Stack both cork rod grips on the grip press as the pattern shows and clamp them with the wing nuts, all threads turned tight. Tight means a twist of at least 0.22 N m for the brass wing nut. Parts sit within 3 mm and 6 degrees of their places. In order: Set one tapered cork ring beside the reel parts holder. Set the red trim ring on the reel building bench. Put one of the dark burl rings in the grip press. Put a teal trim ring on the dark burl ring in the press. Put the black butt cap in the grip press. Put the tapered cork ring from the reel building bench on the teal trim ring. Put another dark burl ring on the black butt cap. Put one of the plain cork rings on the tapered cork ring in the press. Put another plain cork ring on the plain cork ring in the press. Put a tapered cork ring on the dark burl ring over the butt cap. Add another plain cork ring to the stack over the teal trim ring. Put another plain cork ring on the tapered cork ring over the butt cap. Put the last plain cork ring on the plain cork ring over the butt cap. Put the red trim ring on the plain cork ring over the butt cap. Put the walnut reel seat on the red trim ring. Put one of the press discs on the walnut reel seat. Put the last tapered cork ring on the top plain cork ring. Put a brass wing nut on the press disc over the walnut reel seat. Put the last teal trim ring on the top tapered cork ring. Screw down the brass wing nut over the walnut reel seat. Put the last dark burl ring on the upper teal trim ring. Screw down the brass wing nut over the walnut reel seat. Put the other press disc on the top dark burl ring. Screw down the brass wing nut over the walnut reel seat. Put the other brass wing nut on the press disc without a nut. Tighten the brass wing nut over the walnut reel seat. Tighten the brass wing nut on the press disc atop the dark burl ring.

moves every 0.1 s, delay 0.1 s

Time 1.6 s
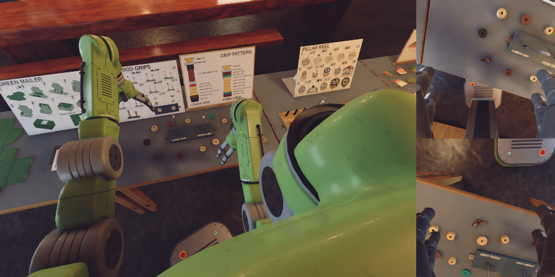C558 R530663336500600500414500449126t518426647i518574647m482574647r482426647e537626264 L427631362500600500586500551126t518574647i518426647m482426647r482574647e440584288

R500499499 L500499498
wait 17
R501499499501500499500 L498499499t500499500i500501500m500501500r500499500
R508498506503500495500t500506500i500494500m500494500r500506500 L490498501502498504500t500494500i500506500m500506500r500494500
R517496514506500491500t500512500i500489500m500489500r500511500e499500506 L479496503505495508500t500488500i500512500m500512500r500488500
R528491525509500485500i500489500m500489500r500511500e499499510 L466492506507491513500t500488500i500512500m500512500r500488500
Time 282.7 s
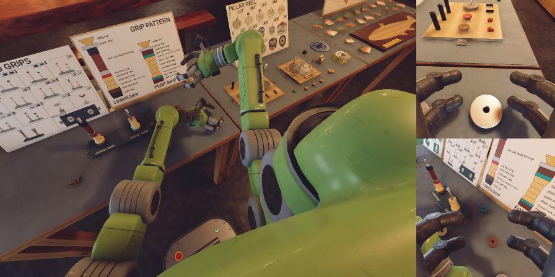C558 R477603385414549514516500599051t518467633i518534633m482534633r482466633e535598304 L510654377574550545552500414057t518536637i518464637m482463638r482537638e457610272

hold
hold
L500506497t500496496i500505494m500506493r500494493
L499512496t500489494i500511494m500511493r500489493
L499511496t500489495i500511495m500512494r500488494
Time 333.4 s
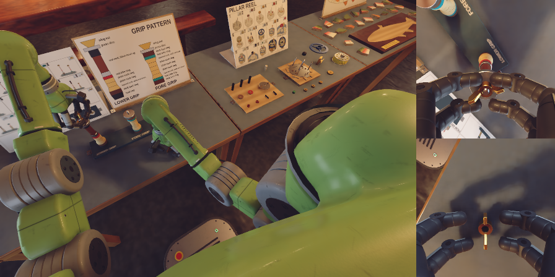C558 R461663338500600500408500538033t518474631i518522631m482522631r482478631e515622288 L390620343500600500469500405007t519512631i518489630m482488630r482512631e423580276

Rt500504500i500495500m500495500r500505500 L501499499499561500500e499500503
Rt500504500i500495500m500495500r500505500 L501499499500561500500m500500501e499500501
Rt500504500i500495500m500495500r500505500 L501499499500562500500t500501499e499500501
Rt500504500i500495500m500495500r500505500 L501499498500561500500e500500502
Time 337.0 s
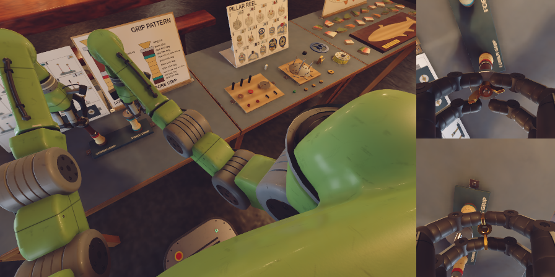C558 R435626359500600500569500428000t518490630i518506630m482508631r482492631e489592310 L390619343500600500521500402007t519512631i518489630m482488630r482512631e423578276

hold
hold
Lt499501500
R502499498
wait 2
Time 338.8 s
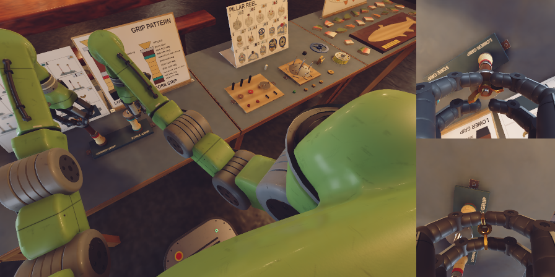C558 R435627358500600500569500427000t518490630i518506630m482508631r482492631e489592310 L390619342500600500401500514007t519512631i518489630m482487630r482512631e423579276

L501499499m500501501
hold
L501499498500500500500m500501500
hold
L501499499
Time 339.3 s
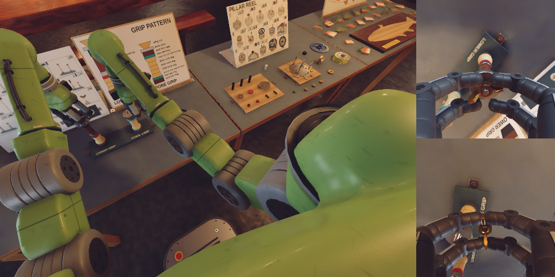C558 R435626358500600500569500427000t518490630i518506630m482508631r482492631e489592310 L390619342500600500407500537007t519512630i518489630m482488631r482512631e423580276

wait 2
L501499499500522500500e499500502
L501499499500541500500m500500499e499499502
L501499499500534500500
Lt499501501
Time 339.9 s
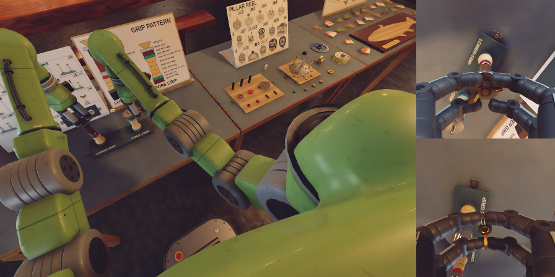C558 R435627358500600500569500427000t518490630i518506630m482508631r482492631e489592310 L390619343500600500421500561007t519511630i518489630m482489631r482512631e423580276

hold
hold
hold
Lt500502501m500499500
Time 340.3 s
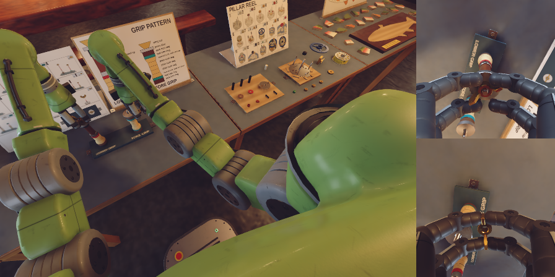C558 R435627358500600500569500427000t518490630i518506630m482508631r482492631e489592310 L390619343500600500427500568006t518511630i518489630m482489630r482512631e423580276

L502499498500503500500
Rm500489493r500511494
hold
Lm500498501
hold
R500498499500498500500 L501499499500501500500t499505501i500497500m500495501r500503500
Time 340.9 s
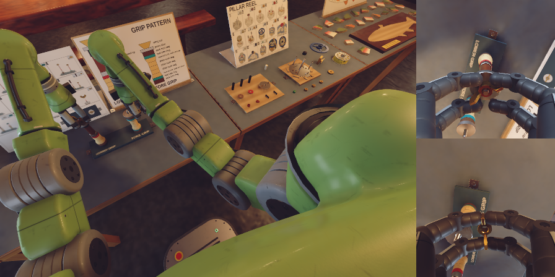C558 R435627358500600500569500427000t518490630i518506630m482508631r482492631e489592310 L390619342500600500427500569007t519512630i518489630m482489630r482512631e423580276

R493496501500490500500e493496505 L501498499500495500500t499512501i500491500m500488500r500509500
R485494503501481500500e486490507 L502495499500488500500t499520502i500486500m500480500r500514500
R479493505501473500500e483484508 L501487499500486500500t499526500i500483500m500472499r500517500e500494502
R478493505501469500500e483482508 L501480499500487500500t500523499m500474499
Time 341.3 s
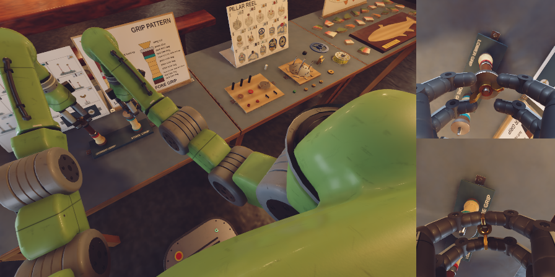C558 R431625360500600500581500441000t518490630i518506630m482508631r482492631e486590311 L390618342500600500419500559030t518525631i518479630m482478630r482521631e423579276

R481496504500474501500e486486507 L500480498500491500500t500508499m500491500r500507500
R486498503500483501500e493495504 L497482496500494500500t501496500m500503501e497480499
R493500501501492501500 L489486490500493500500t501491501m500508501e493486497
R498499500501497501500 L478487485500489500500
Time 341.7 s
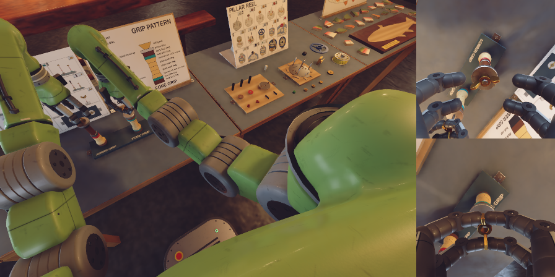C558 R423625361500600500595500469000t518490630i518506630m482508631r482492631e481585314 L389611341500600500413500548051t518536631i518469630m482464630r482531631e423574276

L466493478500482500500
L459500474500477500500
L455505471500473500500e476505489
L455508471500471500500e475508489
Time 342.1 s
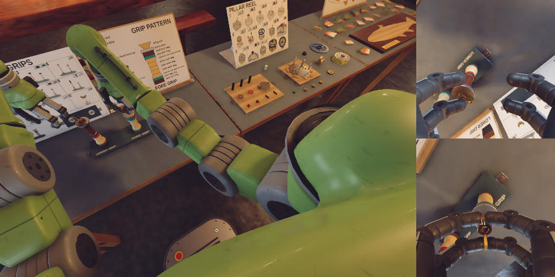C558 R423625362499600500595501470000t518490630i518506630m482508631r482492631e480585314 L375609333500600500403500524046t519531631i518469630m482469630r482531631e417570272

L455509471500471500500e475507489
L457508473500474501500e476503490
Re499498501 L463506476500480501500e479503492
L470503480500486501500
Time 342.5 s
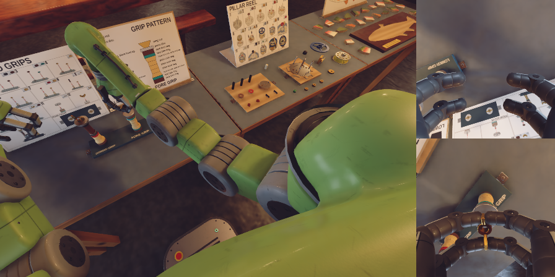C558 R423623362499600500595501470000t518490630i518506630m482508631r482492631e480584314 L356612322500600500401500485046t519531631i518469630m482469630r482531631e408571267

L480502485500491501500
L487500490500495501500
L495499495
hold
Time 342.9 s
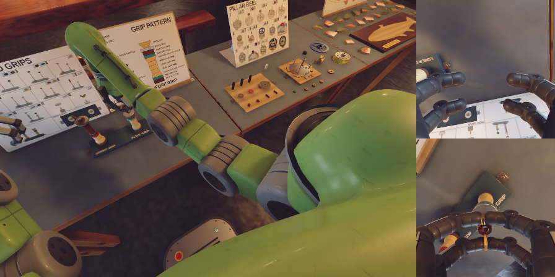C558 R423624362499600500595501470000t518490630i518506630m482508631r482492631e480584314 L348613317500600500404500473046t519531631i518469630m482469630r482531631e402571265

hold
hold
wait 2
L502499500
hold
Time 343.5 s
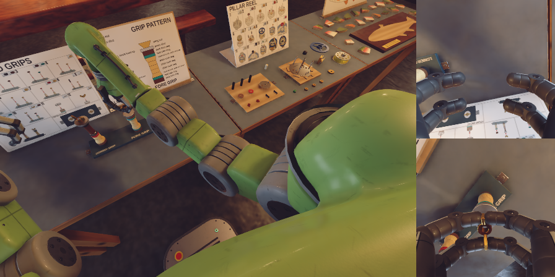C558 R423624362500600500595501470000t518490630i518506630m482508631r482492631e480584314 L348613317500600500404500474046t519531631i518469630m482469630r482531631e402571265

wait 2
R503501499
R503503499
R503504499
R502504499
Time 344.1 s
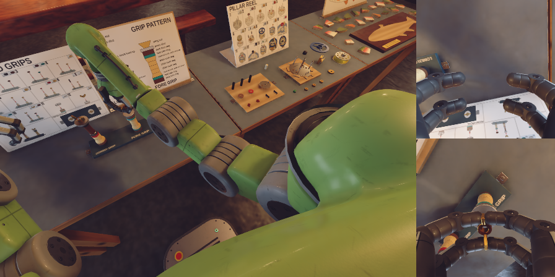C558 R423624362499600500595501470000t518490630i518506630m482508631r482492631e481585314 L348613317500600500404500474046t519531631i518469630m482469630r482531631e402571265

R502504499
R502505499
R502505499
R502507499
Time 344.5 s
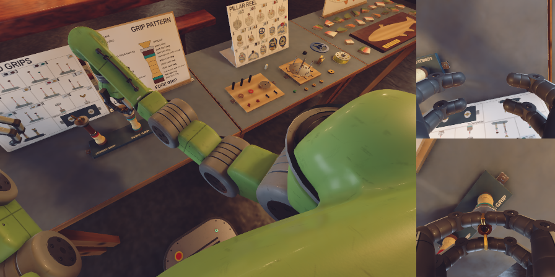C558 R423626362499600500595501470000t518490630i518506630m482508631r482492631e481586314 L348613317500600500404500474046t519531631i518469630m482469630r482531631e402571265

R501505500
R501503499500501500500
R502501500500508500500
R501501500500517500500
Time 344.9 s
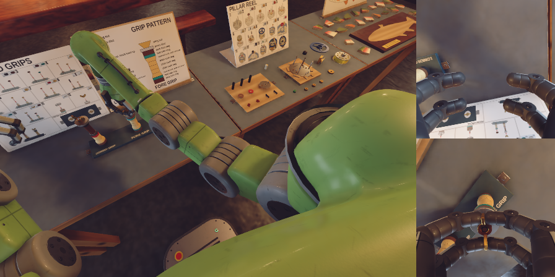C558 R423628362499600500595501469000t518490630i518506630m482508630r482492631e481587314 L348613317500600500404500474046t519531631i518469630m482469630r482531631e402571265

R502501500500534500500
R502501500500548500500
R502501500500556500500
R502501500500558500500
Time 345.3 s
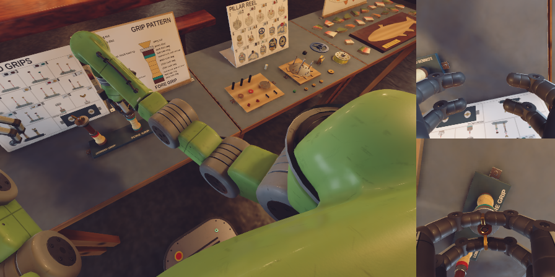C558 R423628362499600500574501433000t518490630i518506630m482508630r482492631e481585314 L348613317500600500404500474046t519531631i518469630m482469630r482531631e402571265

R502501500500559500500
R503501500500559500500
R503501500499558500500
R503501500499558500500e501492501
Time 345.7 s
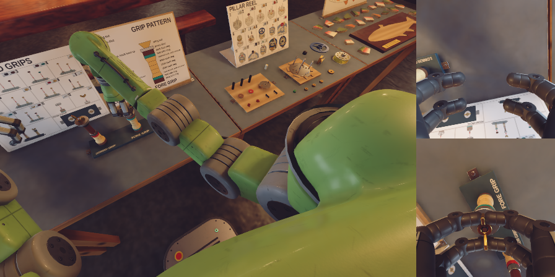C558 R422628362499600501502501400000t518490630i518506630m482508630r482492631e482580313 L348613317500600500404500474046t519531631i518469630m482469630r482531631e402571265

R503501499500558500500e500496500
R503501499500558500500e500500501
R503501499499558500500e500500502
R504501499499558500500e500501502
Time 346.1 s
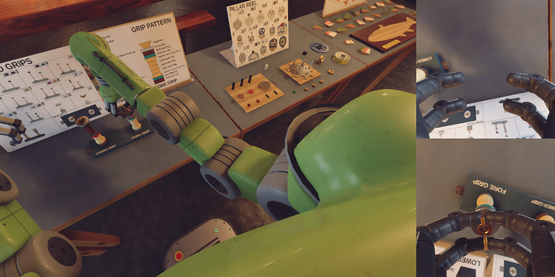C558 R423629362499600501429500429000t518490630i518506630m482508630r482492631e482579312 L348613317500600500404500474046t519531631i518469630m482469630r482531631e402571265

R504501499499558500500e500502502
R504501498500558500500t500504498i500489493e500501501
R503501498500558500500e500500501
R503501498499558500500e500500502
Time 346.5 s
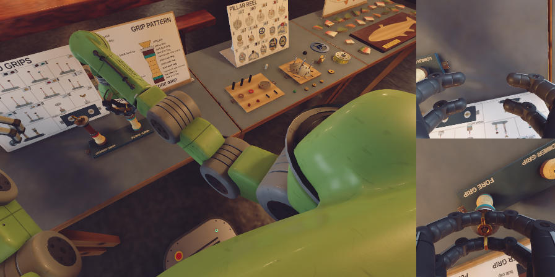C558 R423629362500600501401499513000t518490630i518506630m482508630r482493631e483578312 L348613317500600500404500474046t519531631i518469630m482469630r482531631e402571265

R503501498499558501500e499500501
R503501498499558500500e500501501
R503501497500559500500e500502501 L502499499
R502501497500558500500e500501501
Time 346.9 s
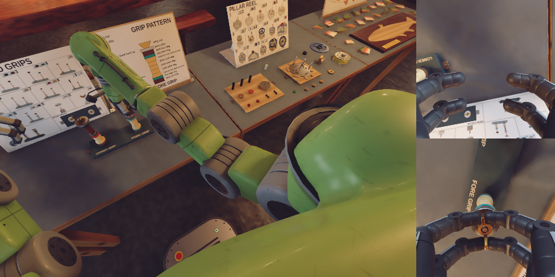C558 R423629362500600500434499575000t518490630i518506630m482508630r482493631e482578312 L348613317500600500404500474046t519531631i518469630m482469630r482531631e402571265

R502501497500558501500e500502501
R502501498499554501500e500500502
R502501498499535501500
R502500498500515500500
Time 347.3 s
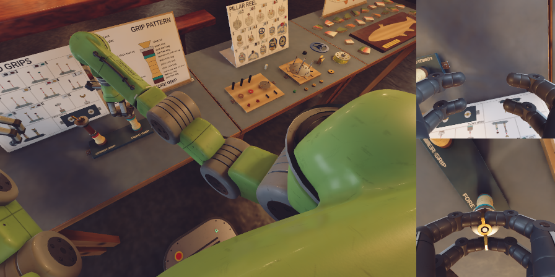C558 R423629362500600500507500600000t518490630i518506630m482508630r482493631e482578312 L348613317500600500404500474046t519531631i518469630m482469630r482531631e402571265

hold
hold
R501499498t500504498i500492494m500491495r500508496
R501497498t500501500i500497499m500497499r500503499
R501496498t500499500i500501500m500501500r500499500
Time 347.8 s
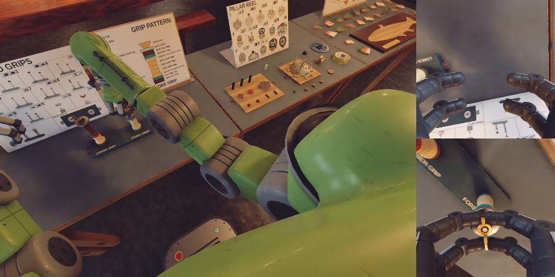C558 R423629362500600500520500598000t518490630i518506630m482508630r482493631e482578312 L348613317500600500404500474046t519531631i518469630m482469630r482531631e402571265

R501494498t500498500i500501500m500501500e498502502 Le499499502
R502487498t500498499i500502499m500501499r500498499e498500502
R502481498500496500500t500498500i500502499m500501499r500498500e498494503
R502484499500476500500t500499500m500501499r500498500
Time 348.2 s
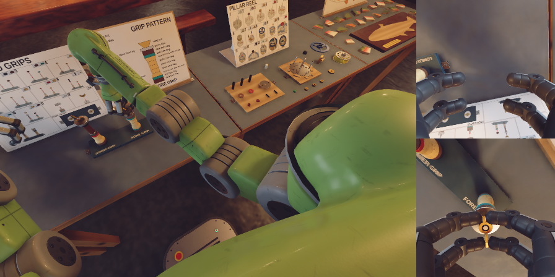C558 R423626361500600500520500598004t518488630i518508631m482511631r482491631e482577312 L348613317500600500404500474046t519531631i518469630m482469630r482531631e402570265

R502494499500455500500i500504500r500497500
R502499500500444500500t500501500
R502500500500441500500m500501500
R502499499500441500500
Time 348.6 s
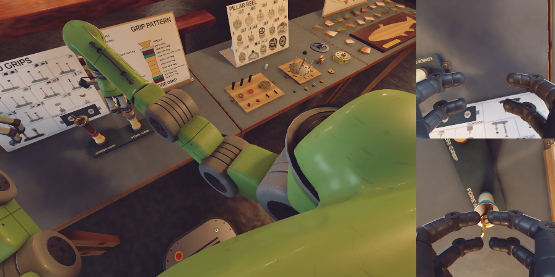C558 R423622362500600500469499595007t518487630i518511630m482511630r482489631e481578313 L348613317500600500404500474046t519531631i518469630m482469630r482531631e402570265

R502499499500441500500
R502499499500441500500
R502499499500441500500e498501502
R502499499501441500500
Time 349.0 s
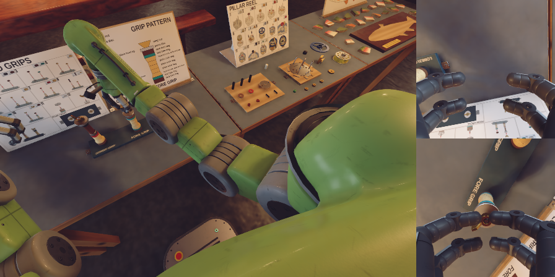C558 R423622362499600500409499540008t518488630i518512631m482512630r482488631e481581314 L348613317500600500404500474046t519531631i518469630m482469630r482531631e402570265

R502499499501441500500e498500501
R502500499500441500500e498500501
R501499499500441500500e499499503
R502500499500440500500e498500501
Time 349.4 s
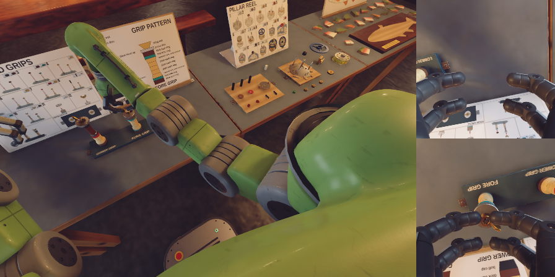C558 R423624362499600500409500459008t518488630i518512631m482512630r482488631e481583314 L348614317500600500404500474046t519531631i518469630m482469630r482531631e402572265

R502499499501441500500e498499501
R502499499501441500500e498499501
R502499499501441500500e498500501
R502499499500441500500e499500502
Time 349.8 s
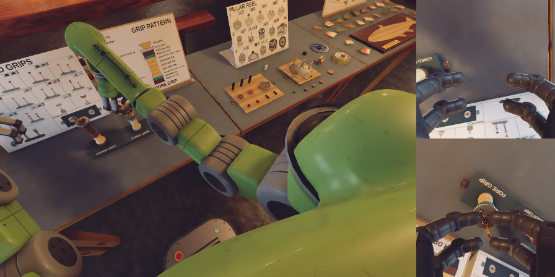C558 R423624362500600500480500402008t518488630i518512631m482512630r482488631e481583314 L348614317500600500404500474046t519531631i518469630m482469630r482531631e402571265

R502499499500441500500e498499501
R502499499501441500500e498499501
R502499499501440500500e498499501
R502499499500441500500e499500502
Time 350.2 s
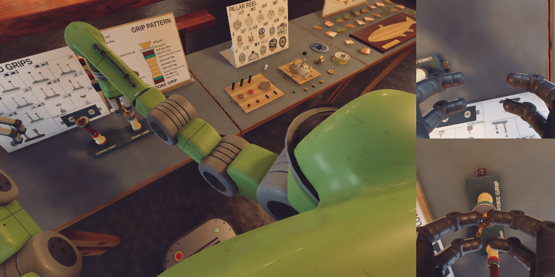C558 R423623362500600500550500414008t518488630i518512631m482512630r482488631e481583314 L348614317500600500404500474046t519531631i518469630m482469630r482531631e402571265

R502501499500445500500
R502510500500464500500
R502518499500489500500
R502515499500521500500
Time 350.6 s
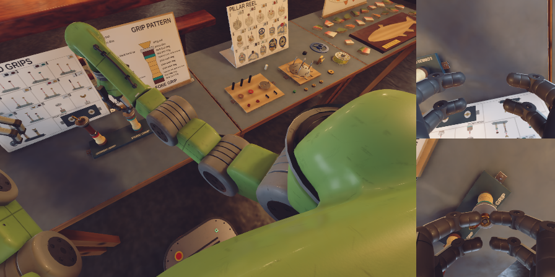C558 R423625362500600500595500468008t518488630i518512631m482512630r482488631e480584314 L348613317500600500404500474046t519531631i518469630m482469630r482531631e402571265

R502505499501545501500
R502499499501557501500
R502499499500559500500
R502499499499559500500
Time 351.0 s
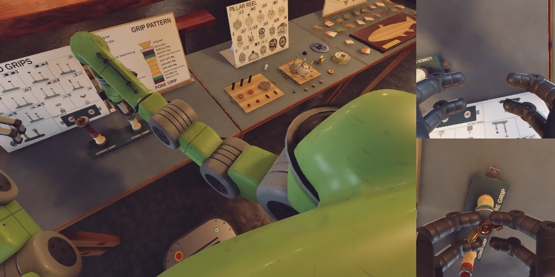C558 R423629362500600501568501427008t518488630i518512630m482512630r482488631e481585313 L348613317500600500404500474046t519531631i518469630m482469630r482531631e402571265

R502499499499559501500
R502499500500560501500e501492500
R502499500500560500500
R502499499500559500500e499494501
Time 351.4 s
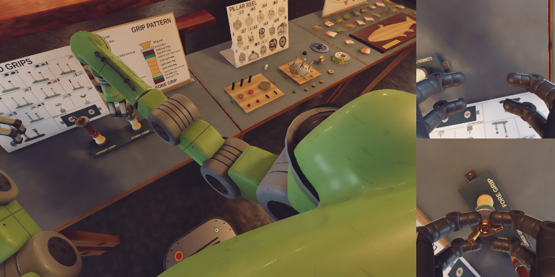C558 R423629362499600500491500400008t518488630i518512630m482512630r482488631e482581313 L348614317500600500404500474046t519531631i518469630m482469630r482531631e402571265

R502499499500559500500e498497501
R502499499500559501500e499500502
R502499499499559501500e498498502
R502499499499559501500e498499502
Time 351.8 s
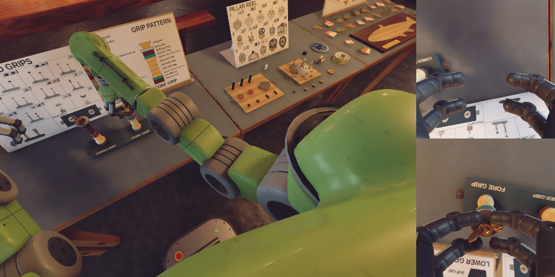C558 R423629362500600501420500440008t518488630i518512630m482512630r482488631e482579312 L348614317500600500404500474046t519531631i518469630m482469630r482531631e402571265

R502499499500559500500e499500502
R502499499500559500500e498500501
R502499499500560500500e499499501
R502499499500560501500e500500502
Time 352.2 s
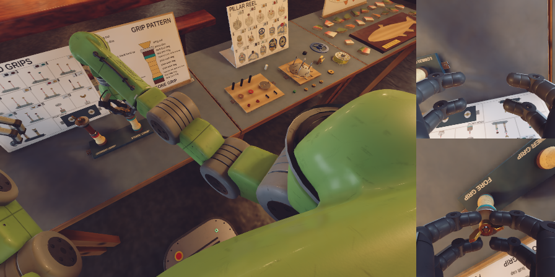C558 R423629362500600500402500519008t518488630i518512630m482512630r482488630e482579313 L348614317500600500404500474046t519531631i518469630m482469630r482531631e402571265

R502499499500559501500e499500501
R502499499500559501500e498500501
R502498499500555500500
R502489499500528500500i500499500
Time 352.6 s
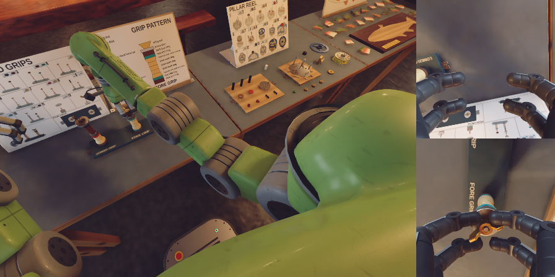C558 R423629362500600500458499591008t518488630i518512631m482512630r482488630e482578312 L348614317500600500404500474046t519531631i518469630m482469630r482531631e402571265

R502481499500497501500
R502483499500469501500
R502494499500452500500
R502499499500443500500
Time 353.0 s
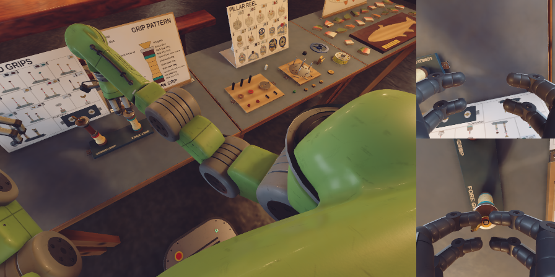C558 R423624362499600500455499589007t518488630i518512630m482512630r482488630e482576313 L348614317500600500404500474046t519531631i518469630m482469630r482531631e402571265

R502500500500442500500
R502500499500442499500i500501500
R502499499501442500500
R502498499501442500500
